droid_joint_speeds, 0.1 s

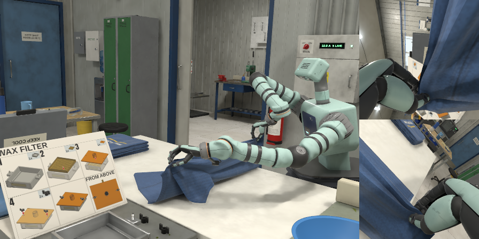R joints 131 25 -92 116 -133 128 -70, 389 5 963, 7 -7 -99, 73 -67 10, 1, tips 12 35 103, 15 49 105, 3 48 104. L joints 65 51 -18 50 78 -29 -46, 796 442 966, 70 28 -65, -69 52 -51, 1, tips 13 -36 102, 13 -51 105, 3 -49 105. Torso joints 174. Base. Camera 775 1710 1386, 0 -98 -19, -100 -1 3

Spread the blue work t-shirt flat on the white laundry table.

[0.16, 0.27, -0.08, 0.00, 0.06, -0.06, -0.27, 1.00, 0.000, 0.000, 0.000, 0.000, 0.000, 0.000, 0.000, 0.000, 0.000, 0.18, -0.18, 0.02, -0.16, -0.24, 0.34, 0.00, 1.00, 0.000, 0.000, 0.000, 0.000, 0.000, 0.000, 0.000, 0.000, 0.000, 0.000, 0.000, 0.000, 0.00]
